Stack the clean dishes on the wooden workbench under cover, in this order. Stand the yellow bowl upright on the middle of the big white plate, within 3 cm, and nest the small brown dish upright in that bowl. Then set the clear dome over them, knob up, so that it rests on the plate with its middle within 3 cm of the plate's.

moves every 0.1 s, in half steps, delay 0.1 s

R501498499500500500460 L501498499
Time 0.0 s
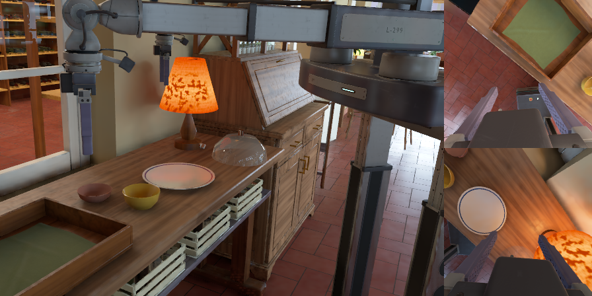C517 R444562657500600500469500595080e466499646 L435562444500600500469500595080e459499452

R500498483 L514498503
R498498459497500500500 L535498510
R497496429496500499500 L562498520
R494496404493500499500 L584498527
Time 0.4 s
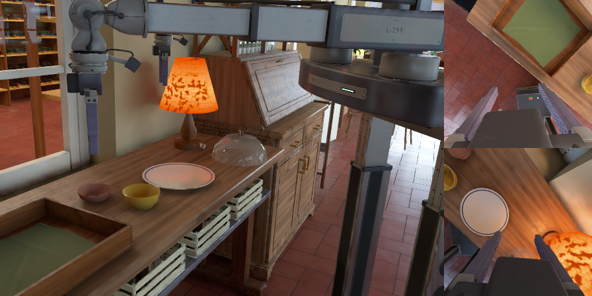C517 R443562652500600499469501595060e466499643 L439562445500600500469500595080e461499452

R493496388492500497500 L596498531
R493496383492500497500 L601498532
R493496383492500497500 L601498532
R493496385492500497500 L601498532
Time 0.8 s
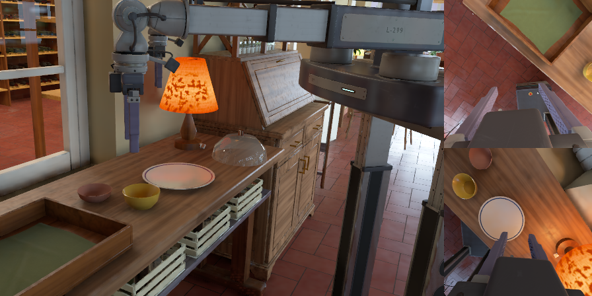C517 R442562631502600494469506595040e464499628 L458562451500600500469500595080e479499458

R491496384492500497500 L601498532
R493496383492500497500 L601498532
R493496383492500497500 L598498532
R493494383490500499500 L599498534
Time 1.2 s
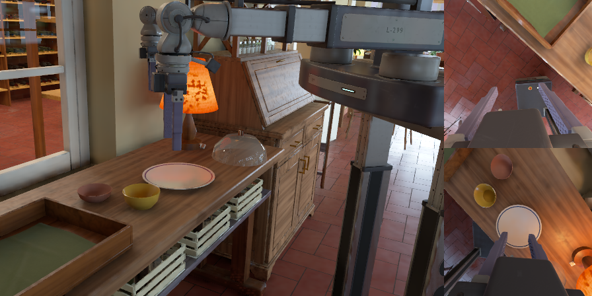C517 R440562608504599489469512594040e462499611 L477562458500600500469500595080e499499465

R493494385490500499500 L599498534
R491494387492500497500 L599498531
R491494390492500497500 L595498529
R493494394492500497500 L589498529
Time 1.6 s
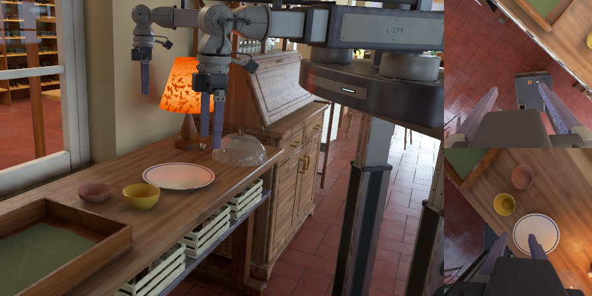C517 R438561585506598483469518594040e460499595 L497562464500600500469500595080e519499471

R495494414493500499500 L574498525
R496496434 L558498518
R497496460496500499500 L534498511
R499498482497500500500 L516498504
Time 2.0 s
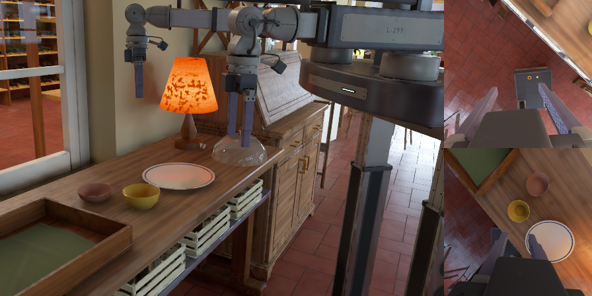C517 R436561569507598480470521593040e457499582 L511562469500600500469500595080e534499476

hold
L500498500
hold
R500498500
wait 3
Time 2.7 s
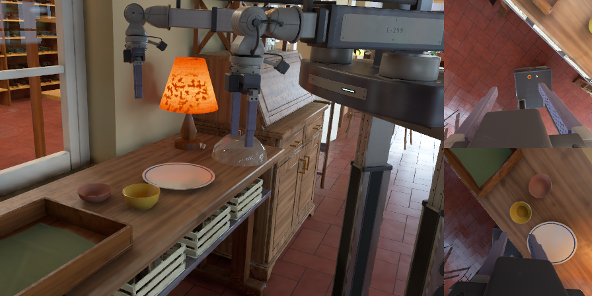C517 R436560567507597479470523593040e457499581 L512562469500600500469500595080e535499477

L501500499
R500504500 L501504499
R500512500e499514501 L501512499e501514499
R500522500e499524501 L500522500e500524500
R500532500e500534500 L500532500e500534500
R501542499e500542500 L501542501e501542501
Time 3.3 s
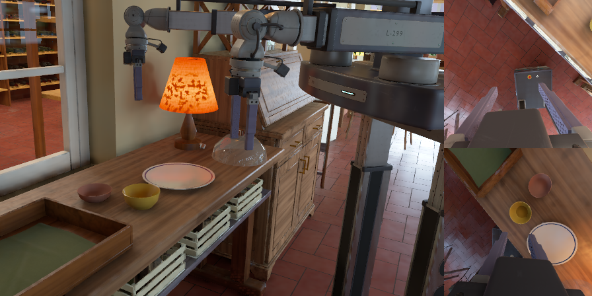C517 R436563568507597479470523593040e457502581 L512564469500600500469500595080e535502477

R501550499e500548497 L503550500e501548501
R501558499e501548496 L501558499e500548500
R500560500e501548496 L500560500e500548500
R501558501e500548497 L500560500e500548500
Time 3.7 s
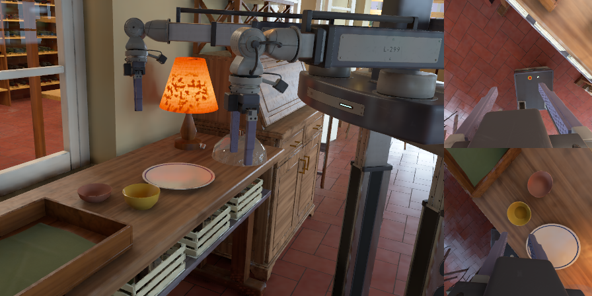C517 R436572567507598479470522593040e457511581 L512573469500600500469500595080e536511477

R501560501e500548500 L500562500e500548500
R501558501e500548500 L501560499e500548500
R500558500e499548499 L500560500e500548500
R500556500e499548499 L500558500e500548500
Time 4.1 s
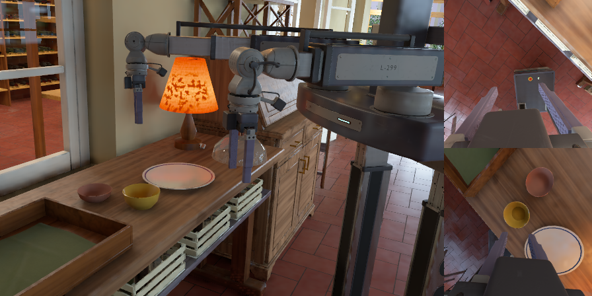C517 R436582568506598480470521593040e457521581 L512584469500600500469500595080e535521477

R500558500e499548499 L500560500e500548500
R500558500e500548500 L501558499e500548500
R501558499e500548500 L501558499e500548500
R501560499e500548497 L500562500e500548500
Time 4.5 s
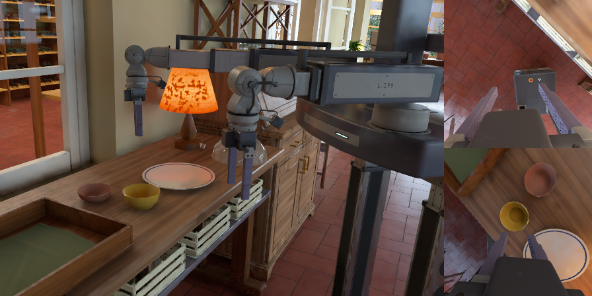C517 R436592568507598480470521593040e457531581 L512594469500600500469500595080e535531477

R501560499e500548497 L500560500e500548500
R500558500e500548500 L501560501e500548500
R500558500e499548501 L503560500e500548500
R501558501e499548501 L500560500e500548500
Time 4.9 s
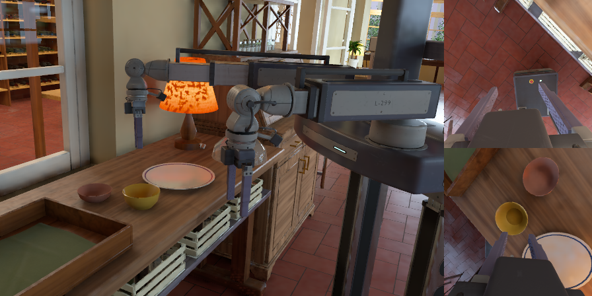C517 R436602567506598480470521593040e457541580 L512604469500600500469500595080e535541477

R501558501e500548500 L500560500e500548500
R500560500e499548499 L500560500e500548500
R500560500e499548499 L501560499e500548500
R501558499e499548499 L501560499e500548500
